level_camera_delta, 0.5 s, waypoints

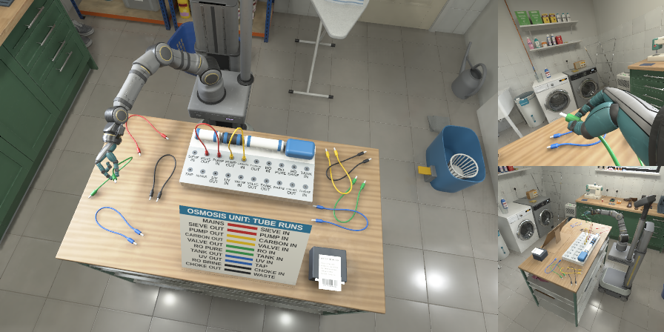R -460 1000 463, 45 51 -73, -84 -5 -55, 2, tips 16 29 104, 13 50 106, 5 38 53. Base. Camera 1191, 2 89 45, 100 -2 0

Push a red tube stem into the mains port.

R504621499523478513498t499513496i502487496 B500500500
